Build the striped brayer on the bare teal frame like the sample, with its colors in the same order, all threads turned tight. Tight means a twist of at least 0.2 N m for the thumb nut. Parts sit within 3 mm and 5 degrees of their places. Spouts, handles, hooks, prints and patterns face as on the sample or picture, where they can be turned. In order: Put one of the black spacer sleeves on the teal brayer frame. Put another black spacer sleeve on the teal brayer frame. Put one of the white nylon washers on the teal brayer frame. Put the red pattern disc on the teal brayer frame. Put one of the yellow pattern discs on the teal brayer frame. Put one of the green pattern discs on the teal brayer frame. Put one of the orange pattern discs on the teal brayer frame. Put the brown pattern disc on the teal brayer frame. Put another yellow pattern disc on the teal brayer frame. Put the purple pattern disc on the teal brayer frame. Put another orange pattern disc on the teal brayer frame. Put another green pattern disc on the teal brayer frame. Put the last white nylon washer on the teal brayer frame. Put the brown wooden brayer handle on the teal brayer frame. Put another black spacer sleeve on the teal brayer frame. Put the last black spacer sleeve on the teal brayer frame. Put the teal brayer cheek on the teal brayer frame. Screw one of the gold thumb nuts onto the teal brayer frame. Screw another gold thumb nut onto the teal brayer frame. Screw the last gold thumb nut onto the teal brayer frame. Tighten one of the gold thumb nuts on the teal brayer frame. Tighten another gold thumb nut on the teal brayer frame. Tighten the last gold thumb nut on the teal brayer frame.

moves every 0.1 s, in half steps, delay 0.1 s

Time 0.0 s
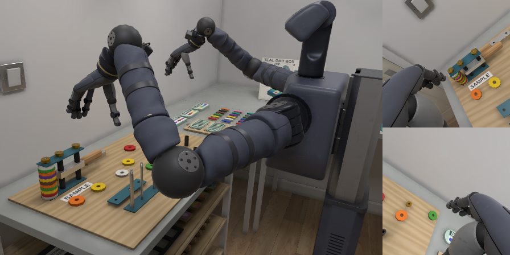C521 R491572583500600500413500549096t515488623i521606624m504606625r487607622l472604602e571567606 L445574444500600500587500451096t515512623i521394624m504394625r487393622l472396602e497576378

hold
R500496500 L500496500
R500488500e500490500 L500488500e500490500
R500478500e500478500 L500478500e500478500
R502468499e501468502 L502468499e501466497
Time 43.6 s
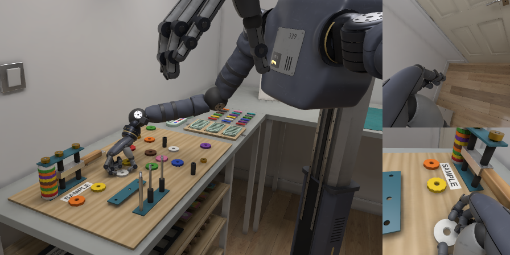C521 R446647502524588460414500449024t516520606i517573607m506544571r490540563l479539557e528589556 L509522343500600500596500529096t515512623i521394624m504394625r487393622l472396602e592524335

R500494500t500505499i500496499m500500497l500500498
R502480499t500503499i500497499m500500497r500500497l500500498
R502464495500498500500m500500497l500500498
R505452485500492500500m500500497r499501498l500501498
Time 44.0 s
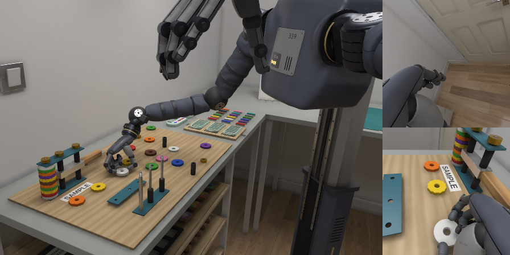C521 R446645502524588460414500448024t516520607i516573608m506544567r491540560l479540554e529589557 L509522343500600500596500529096t515512623i521394624m504394625r487393622l472396602e592524335

R513448472500484500500m500501498
R521450452500474500500t500504499r500501499
R527454438499466498500r500501499
R528456429499462498500t500503499
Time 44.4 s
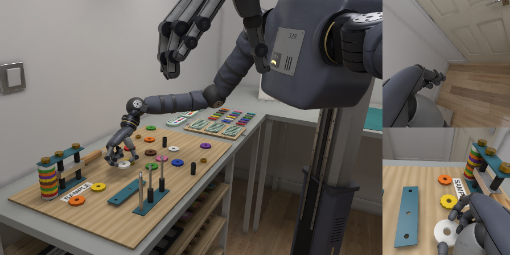C521 R450634494530589464423500437024t516520607i516574608m506545565r490541558l479541553e527588558 L509522343500600500596500529096t515512623i521394624m504394625r487393622l472396602e592524335

R532456427500462500500
R534456427500462500500
R532458429500460500500
R532458429499460498500
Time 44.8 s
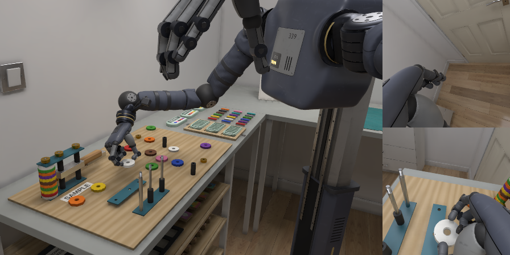C521 R455626481538589473440500420024t516520607i516574608m506545565r490542558l479541552e519586553 L509522343500600500596500529096t515512623i521394624m504394625r487393622l472396602e592524335

R532458427499462498500
R534456427498462501500
R532456429498462501500
R532458429500462500500
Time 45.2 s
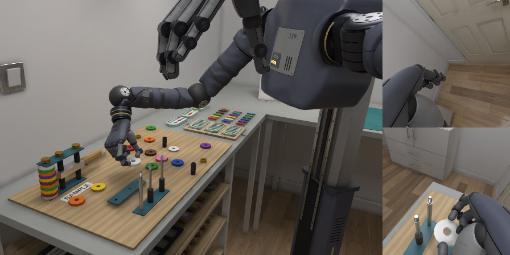C521 R463616464544588486469500405024t516520606i516574608m506545565r490542558l479541552e511584543 L509522343500600500596500529096t515512623i521394624m504394625r487393622l472396602e592524335

R531462432500464500500
R527472444500470500500
R520486459500478500500
R512504474500486500500
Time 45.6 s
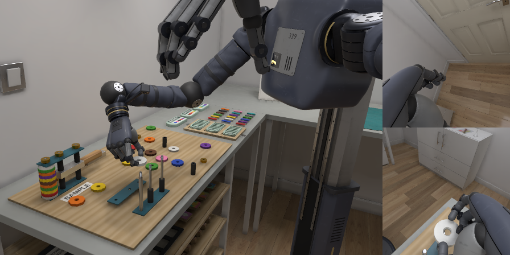C521 R469609451547588497493500400024t516520606i516574608m506545565r490542558l479541552e503580531 L509522343500600500596500529096t515512623i521394624m504394625r487393622l472396602e592524335

R507518485499492498500
R502526495
R501524497
hold
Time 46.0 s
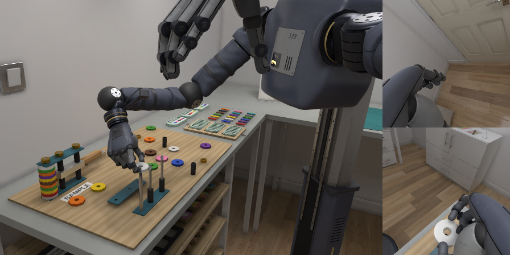C521 R471613449547588499498500400024t516520606i516574608m506545565r490542558l479541552e503579526 L509522343500600500596500529096t515512623i521394624m504394625r487393622l472396602e592524335

R500504500
R500500500501500502500
hold
hold
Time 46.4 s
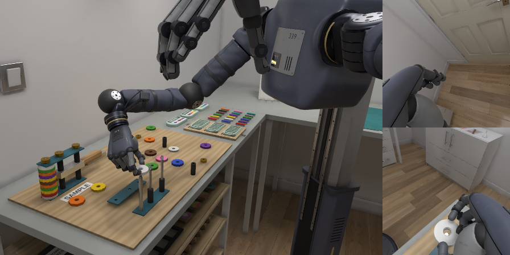C521 R471614448547588499498500400024t516520606i516574608m506545565r490542558l479541552e503580526 L509522343500600500596500529096t515512623i521394624m504394625r487393622l472396602e592524335

hold
R498502501
R500506500
R500510500
R501512502
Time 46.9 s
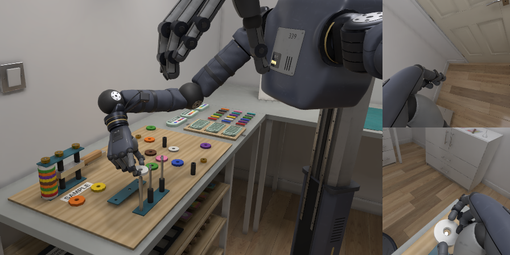C521 R471615448547588499498500400024t516520606i516574608m506545565r490542558l479541552e503580526 L509522343500600500596500529096t515512623i521394624m504394625r487393622l472396602e592524335

R500512500
R500518500
R500528500
R501540502
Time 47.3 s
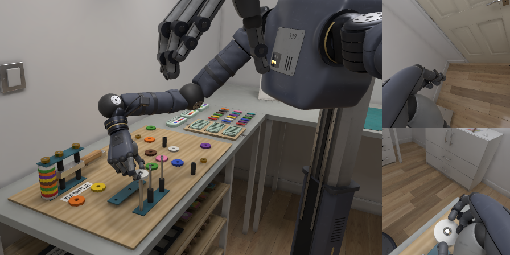C521 R471618448547588499498500400024t516520606i516574608m506545565r490542558l479541552e504580525 L509522343500600500596500529096t515512623i521394624m504394625r487393622l472396602e592524335

R503550501
R502558499
R500562500
R500564500
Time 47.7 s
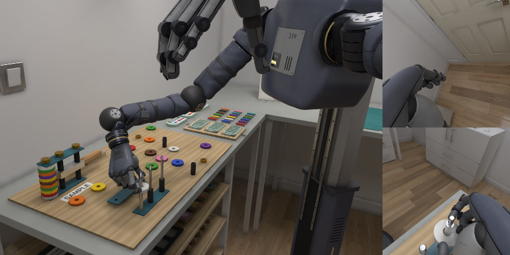C521 R471629448547588500498500400024t516520606i516574608m506545565r490542558l479541552e505582524 L509522343500600500596500529096t515512623i521394624m504394625r487393622l472396602e592524335

R500562500
R500556500
R500548500i501496499
R500536500
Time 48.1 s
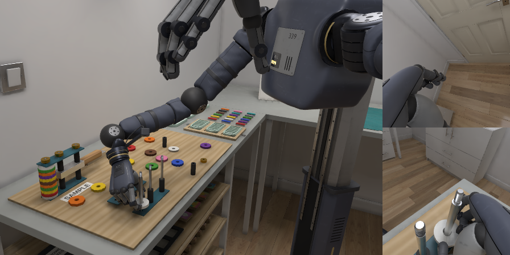C521 R471641449547588499498500400024t516520606i516574608m506545565r490542558l479541552e506582519 L509522343500600500596500529096t515512623i521394624m504394625r487393622l472396602e592524335

R500524500t501503500
R500512500i500496499
hold
Rt500504499
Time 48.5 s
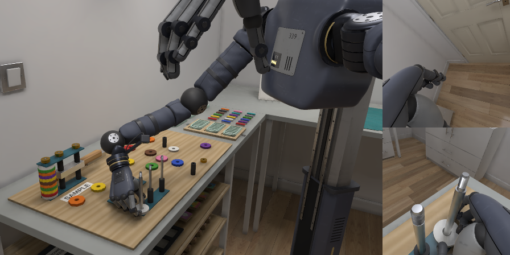C521 R471646448547588499498500400024t517520607i517573607m506545565r490542558l479541552e506582517 L509522343500600500596500529096t515512623i521394624m504394625r487393622l472396602e592524335

Rt500505498i500495499m500500499r500501499l500501499
Rt500504499i500496499
Rt500501500i500499500r500500499l501500500
Rt500499500i500501500m500500501r500499501l500499501
R501504502t499498500i500502500m500500501
Rt499496500i500504500
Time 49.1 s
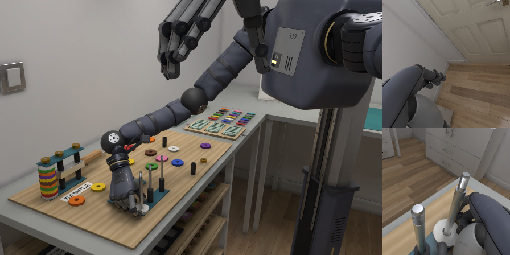C521 R471646448547588499498500400025t517519607i517574607m506545565r490542558l478541552e506582517 L509522343500600500596500529096t515512623i521394624m504394625r487393622l472396602e592524335

Rt497495501i499505501
Rt499495504i499505504m500499504r500500502l501499502
Rt499497503m500500506l501499504
Rm500500506r500499506
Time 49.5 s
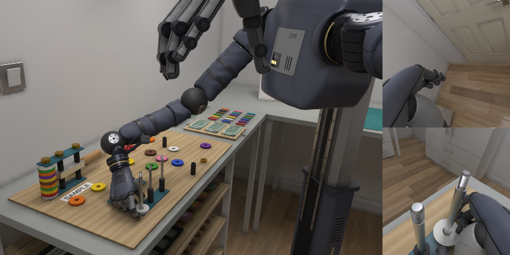C521 R471647448547588499498500400032t516514609i516580610m506544567r490541559l478540554e506582517 L509522343500600500596500529096t515512623i521394624m504394625r487393622l472396602e592524335

Rt499498502m500500505
Rt499498502r500499504l500500502
Rr500500502
R501500502t498497501m500500501l500500502
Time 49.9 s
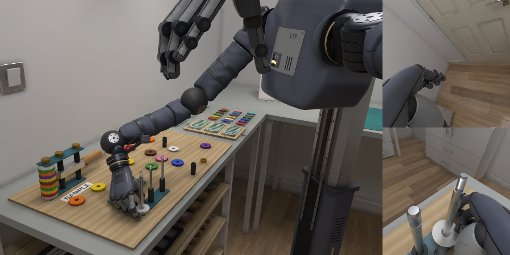C521 R471646448547588500498500400034t516514610i516580611m506544573r490540565l479540557e506582517 L509522343500600500596500529096t515512623i521394624m504394625r487393622l472396602e592524335

R501486502r500500501
R501468502
R501444502t500500499l500500501
R501426502t501501499
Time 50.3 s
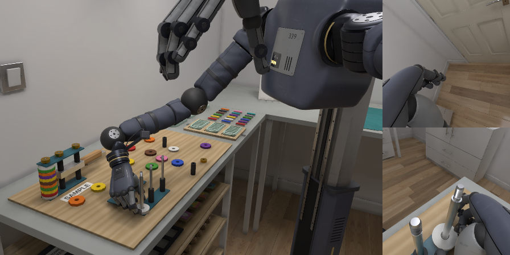C521 R471643448547588500498500400036t515511611i516580611m506544574r490540566l478540559e506582518 L509522343500600500596500529096t515512623i521394624m504394625r487393622l472396602e592524335

R501410502t501502499
R498404505t500501500
R496408512499504498500
R493420522499508498500
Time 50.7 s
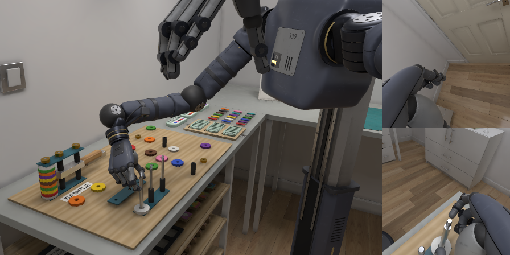C521 R471623449546589499498500400034t515513610i516580611m506544574r490540566l478539559e505582524 L509522343500600500596500529096t515512623i521394624m504394625r487393622l472396602e592524335

R492436532499510498500
R489450542499512498500
R487466553500516500500
R484480563500520500500
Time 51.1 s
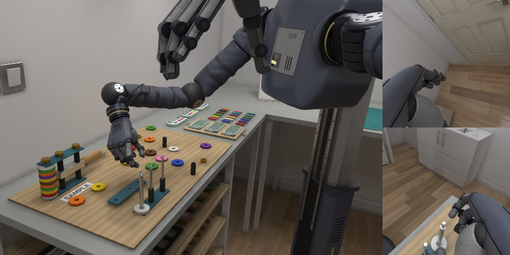C521 R469611455547588496491500400034t515513610i516580611m506544574r490540566l478540559e505581532 L509522343500600500596500529096t515512623i521394624m504394625r487393622l472396602e592524335

R482496574499524498500
R479510584499526498500
R476524593500530500500
R474534600500532500500
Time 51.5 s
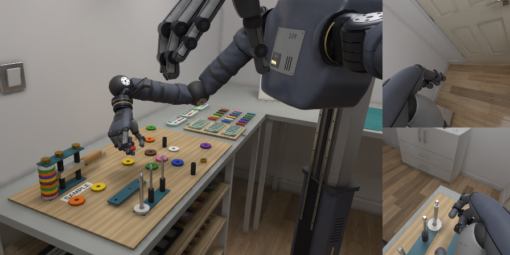C521 R464610472545588486471500404034t515513610i516580611m506544574r490540566l478540559e510582545 L509522343500600500596500529096t515512623i521394624m504394625r487393622l472396602e592524335

R474538602500532500500
R474538602500532500500
R474538602500532500500
R474540602502534499500
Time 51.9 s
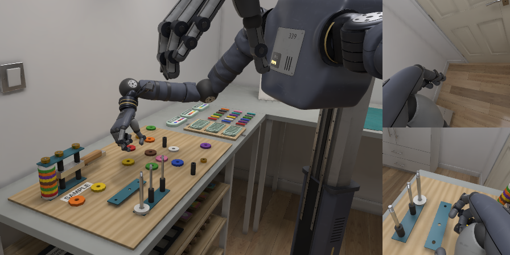C521 R459618494540588476449499414034t515513610i516580611m506544574r490540566l478539559e519583560 L509522343500600500596500529096t515512623i521394624m504394625r487393622l472396602e592524335

R474540602502534499500
R474540602500532500500
R474540602500532500500
R474540602500532500500
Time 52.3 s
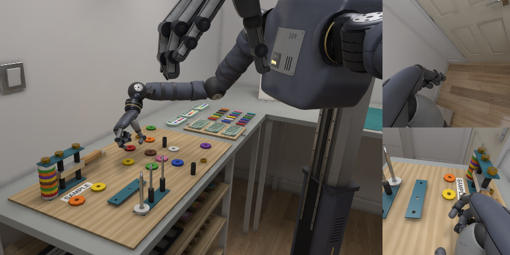C521 R453626515534588467430500429034t515513610i516580611m506544574r490540566l478540559e528582569 L509522343500600500596500529096t515512623i521394624m504394625r487393622l472396602e592524335

R474538602501534502500
R476538600503534501500
R477538597502532499500
R477536593500530500500
